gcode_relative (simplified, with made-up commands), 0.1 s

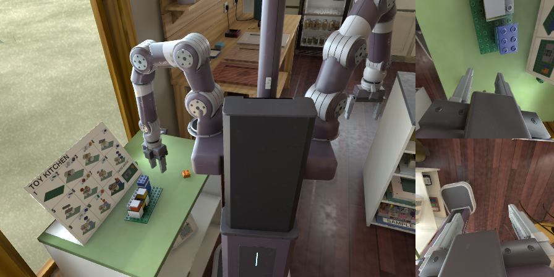R 262 -398 305, 0 0 -100, 0 -100 0, 94. L 120 417 114, -1 0 -100, 46 89 -1, 46. Base. Camera -762 56 945, 79 13 -60, 12 -99 -5

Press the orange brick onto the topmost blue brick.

T2 G91 G1 X6.7 Y-9.2 Z-7.2 A0.3 B0.4 C-3.7 S46.1
